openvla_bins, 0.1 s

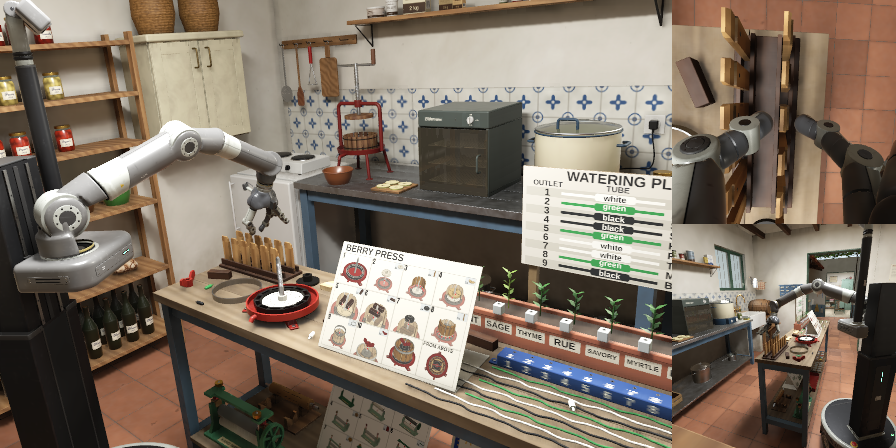R -299 16 2172, -21 83 52, 65 -28 70, 22, tips 0 -24 175, 30 122 159, 0 21 178, -30 122 159. Base. Camera 799, -8 -95 -30

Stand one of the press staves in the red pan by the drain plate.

129 136 131 127 128 128 37 128 128 128 128 128 128 128 128 128 128 128 128 128 128 128
